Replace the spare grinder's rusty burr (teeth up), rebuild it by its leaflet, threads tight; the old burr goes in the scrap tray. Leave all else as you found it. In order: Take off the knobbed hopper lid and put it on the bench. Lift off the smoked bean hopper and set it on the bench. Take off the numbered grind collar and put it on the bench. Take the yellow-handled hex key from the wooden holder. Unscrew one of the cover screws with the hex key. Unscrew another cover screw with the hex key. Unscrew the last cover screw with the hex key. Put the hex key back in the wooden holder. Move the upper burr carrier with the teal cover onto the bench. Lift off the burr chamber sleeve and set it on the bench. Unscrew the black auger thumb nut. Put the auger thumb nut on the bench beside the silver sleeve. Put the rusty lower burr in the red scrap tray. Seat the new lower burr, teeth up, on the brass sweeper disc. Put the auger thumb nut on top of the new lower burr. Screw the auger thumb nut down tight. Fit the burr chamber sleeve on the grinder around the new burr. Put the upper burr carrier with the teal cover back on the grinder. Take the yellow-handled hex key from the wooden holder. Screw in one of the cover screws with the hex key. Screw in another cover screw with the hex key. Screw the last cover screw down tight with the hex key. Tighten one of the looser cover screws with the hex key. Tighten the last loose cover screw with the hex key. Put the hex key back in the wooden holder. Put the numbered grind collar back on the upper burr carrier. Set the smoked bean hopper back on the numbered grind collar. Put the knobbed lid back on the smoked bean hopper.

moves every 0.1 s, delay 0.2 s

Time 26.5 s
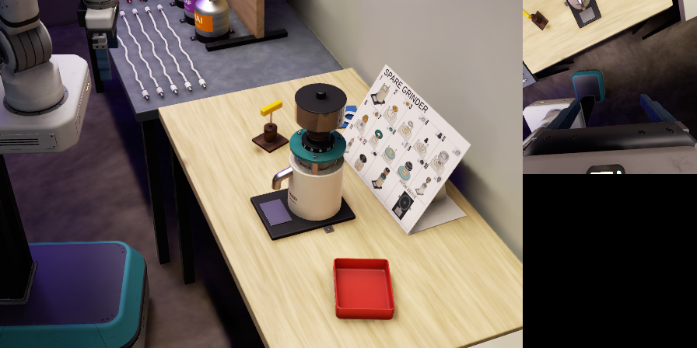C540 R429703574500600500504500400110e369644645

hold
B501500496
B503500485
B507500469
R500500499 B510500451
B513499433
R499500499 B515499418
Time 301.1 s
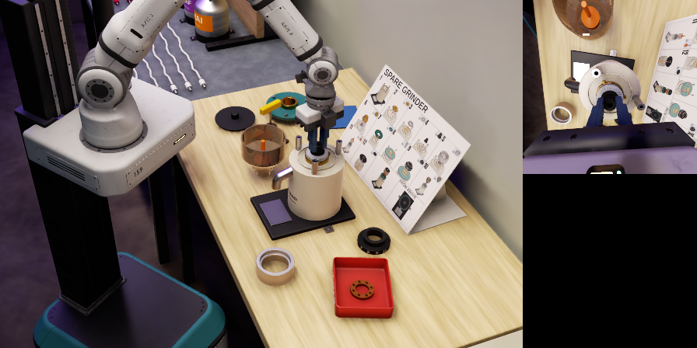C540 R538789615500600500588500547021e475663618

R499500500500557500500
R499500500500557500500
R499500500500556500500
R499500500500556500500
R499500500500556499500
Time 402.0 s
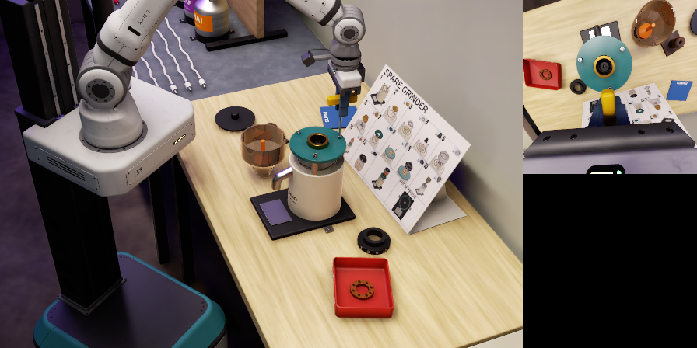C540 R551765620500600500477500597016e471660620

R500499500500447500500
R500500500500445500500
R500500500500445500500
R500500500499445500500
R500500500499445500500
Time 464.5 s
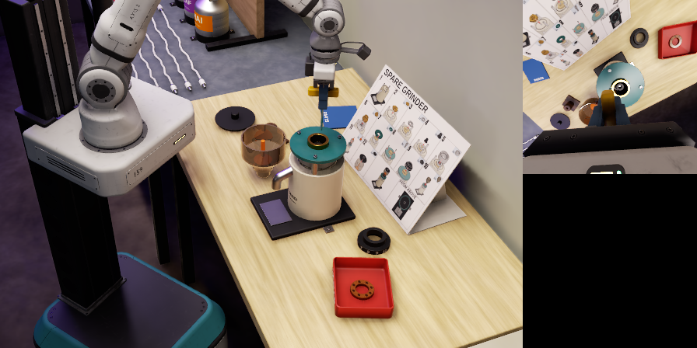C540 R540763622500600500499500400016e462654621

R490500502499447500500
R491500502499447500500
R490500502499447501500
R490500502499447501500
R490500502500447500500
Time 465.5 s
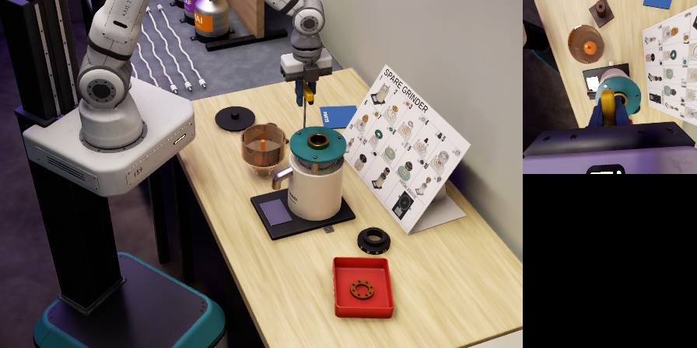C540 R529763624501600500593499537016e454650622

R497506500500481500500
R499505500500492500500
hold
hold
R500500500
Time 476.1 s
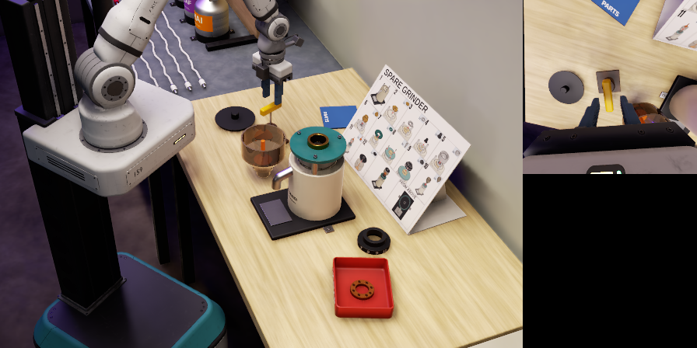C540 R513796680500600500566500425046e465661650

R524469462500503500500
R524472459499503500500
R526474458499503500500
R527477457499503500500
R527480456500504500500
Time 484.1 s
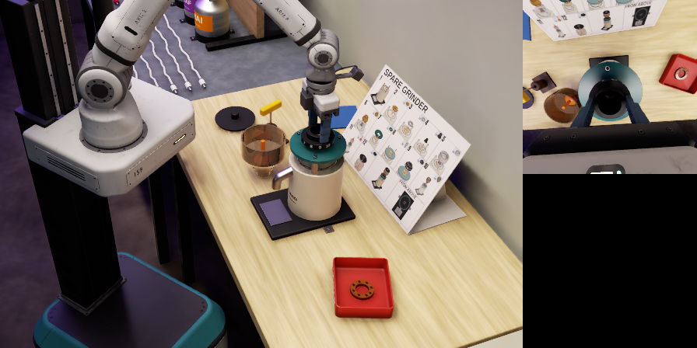C540 R538779615500600500536500407056e469659618

R500504500
R500502500
hold
hold
R499500500499501500513
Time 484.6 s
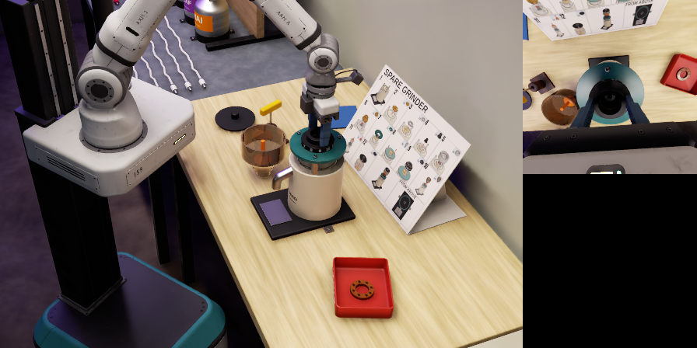C540 R538781615500600500536500407056e470659618

hold
R500500500500500500500
R500500500
hold
hold
hold
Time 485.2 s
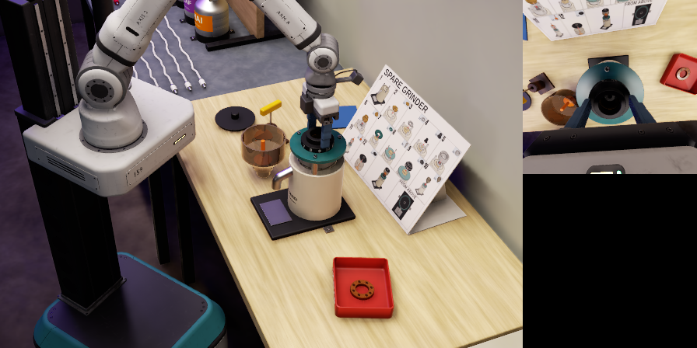C540 R538781615500600500536500407069e470659618

hold
R500491500
R499481502500500500460
R492472510500500500460
R484471520500500500460
R475480531500500500460
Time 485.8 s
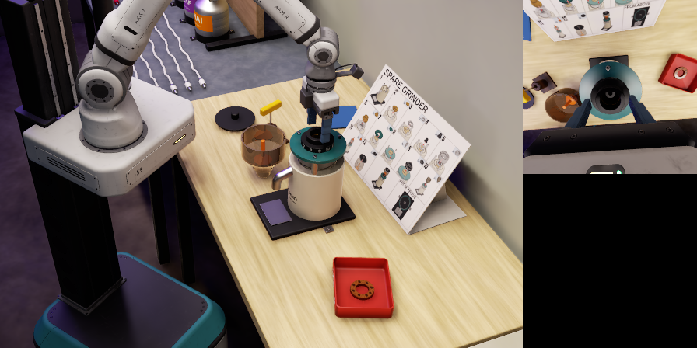C540 R538776615500600500536500407068e468658618

R470491538500500500467
R468501540
R468508540
R468513539
R469517538
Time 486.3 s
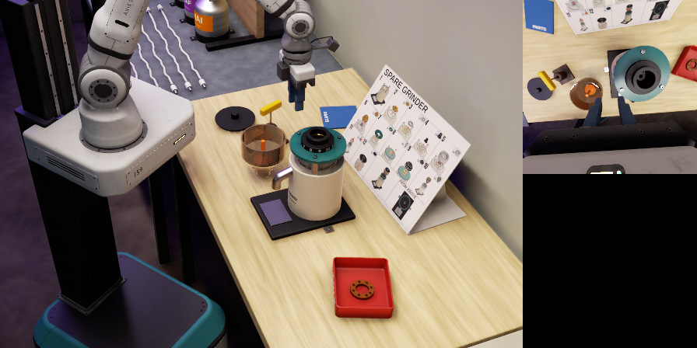C540 R523770633500600499536499407024e454651625

R471522537
R472527535
R475532532
R478536528
R483539521
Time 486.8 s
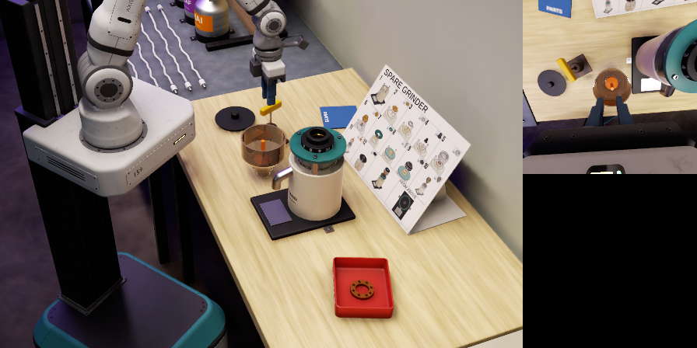C540 R506783654500600499536499407022e453651635

R488539514
R494531507
R497521503
R499510501
hold
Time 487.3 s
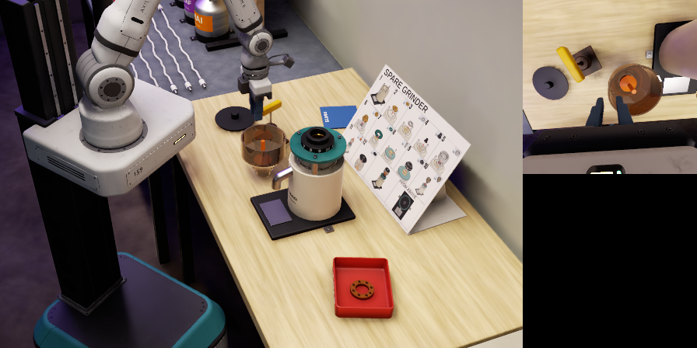C540 R500801661500600499536499407022e464658644

R500500500
hold
hold
R500508500
R500517500
R500524500
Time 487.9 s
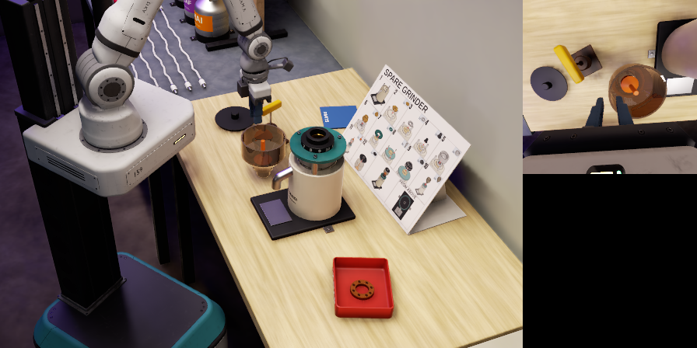C540 R500802661500600500536500407022e464659644

R500524500
R499519500
R500512500
R500505500
hold
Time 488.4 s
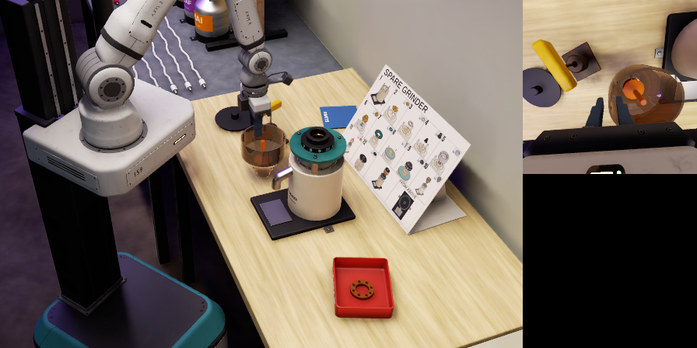C540 R500814661500600500536500407022e474667649

hold
R500500500500500500478
hold
hold
hold
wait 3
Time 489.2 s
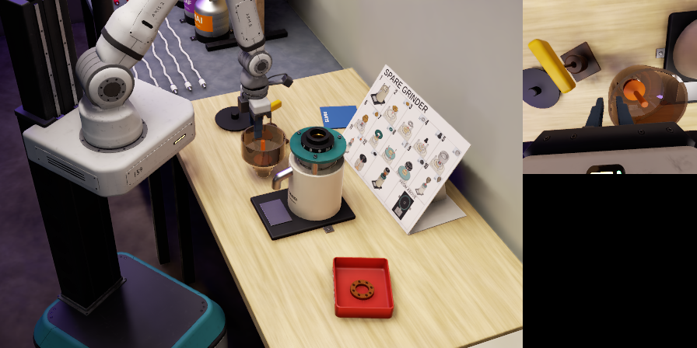C540 R500814661500600500536500407021e474667649

hold
hold
hold
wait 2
R500494500
R500487500
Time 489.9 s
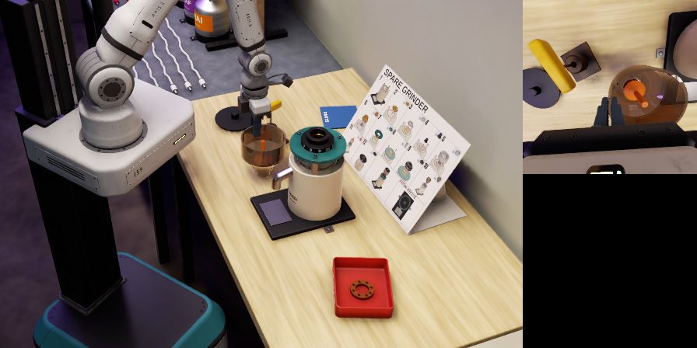C540 R500814661500600500536500407004e474667649

R500476499500500500500
R500466499
R501456498
R503449497
R505446496
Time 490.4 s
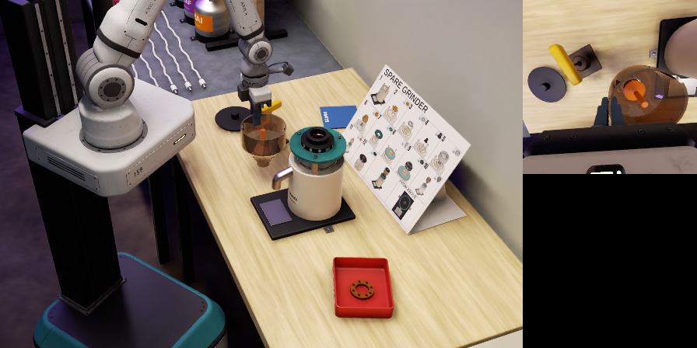C540 R500800661500600500536500407004e463658643

R506446494
R508448491
R511449489
R514450487
R517451484
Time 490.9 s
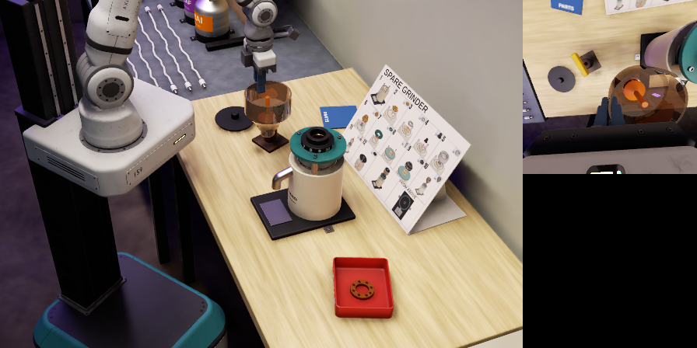C540 R503774658500600500536500407004e446648634

R520454480
R523458477
R527464472
R530471469
R534482465
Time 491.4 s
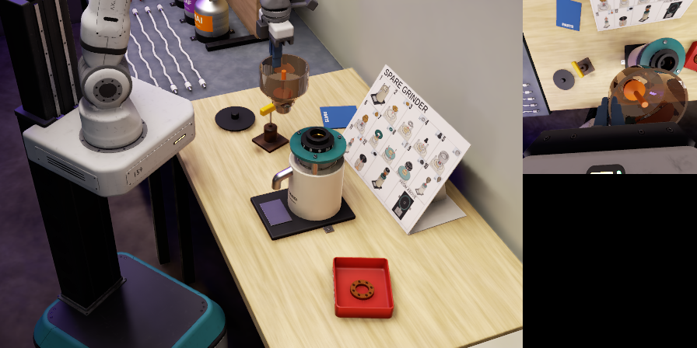C540 R514750647500600501536501407004e436645627

R535493464
R531508468
R524520475
R513523486
R505518495
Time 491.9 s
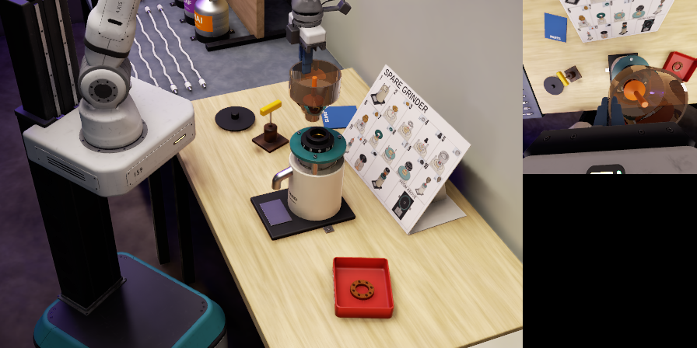C540 R532747629499600501536501407004e449648623

R500509500
hold
hold
hold
R499500501
R499503501
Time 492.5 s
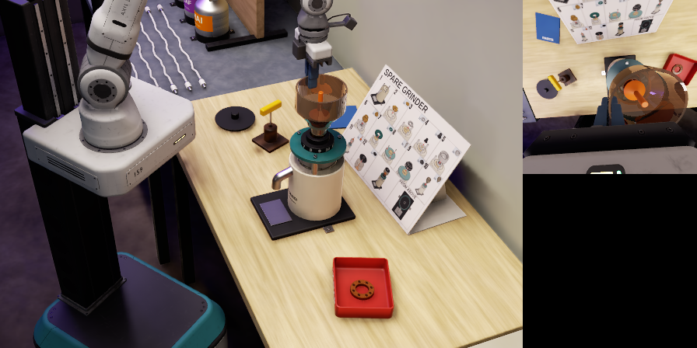C540 R533752628500600500536500407004e452649623

R500504500
R500504500
R500504500
R499505500
R499505500
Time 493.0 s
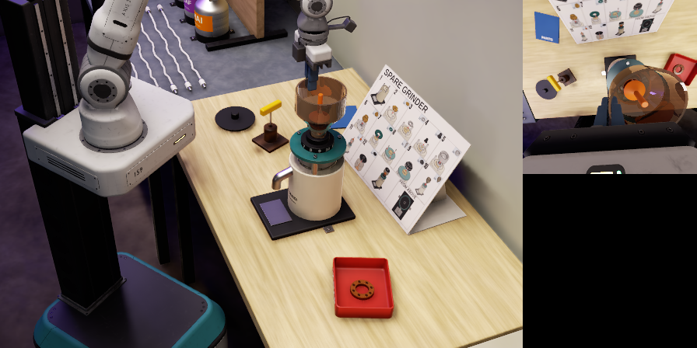C540 R533755628500600500536501407004e453650623

R500504500
R500504500
R500504500
R500504500
R500504500
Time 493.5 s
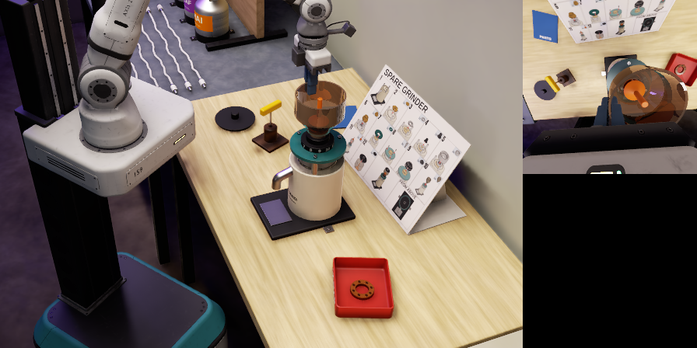C540 R533757628500600500536501407004e454650623

R500504500
R500504500
R499503500
hold
R499500500499500500500
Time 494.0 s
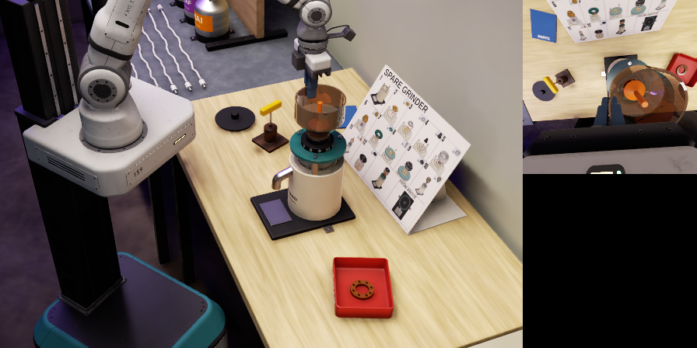C540 R533760628500600500536500407004e455651623

hold
hold
R500501499500500500518
hold
hold
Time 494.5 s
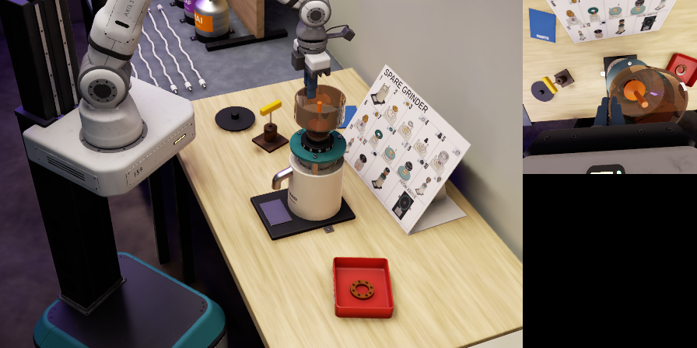C540 R533760628500600500536500407004e455651623

hold
hold
hold
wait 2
R500489500
R499478501501500500513
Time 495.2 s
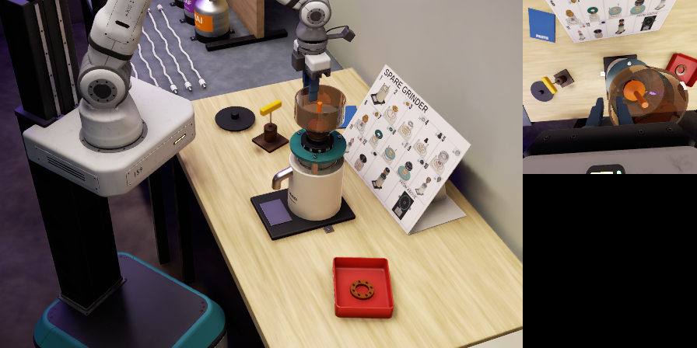C540 R533760628500600500536500407022e455651623

R496467507
R491464515
R483481529
R477504540
R475521544
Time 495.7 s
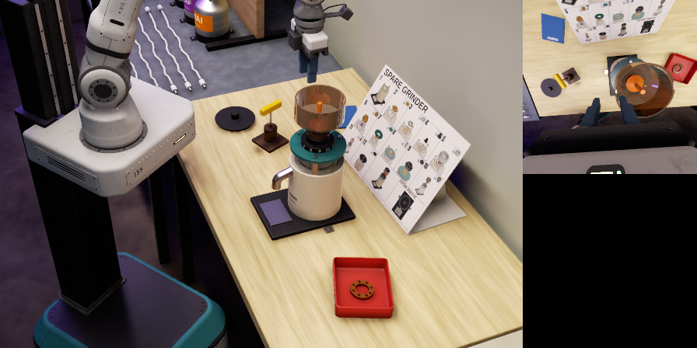C540 R530747632501600500536500407035e448648624

R475527543
R475530541
R476531540
R477533539
R478535538
